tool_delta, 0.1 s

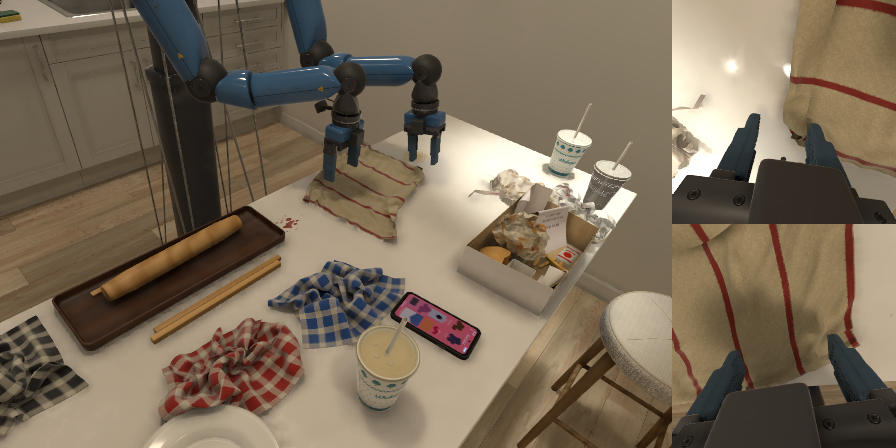R 65 570 933, 2 100 -2, -60 0 -80, 90. L 286 567 1013, 16 97 -15, -81 22 55, 50. Base. Camera 1560, 6 63 78, 100 -9 0

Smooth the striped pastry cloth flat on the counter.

R491481506501498510500 L502490508502501512500 B500500500
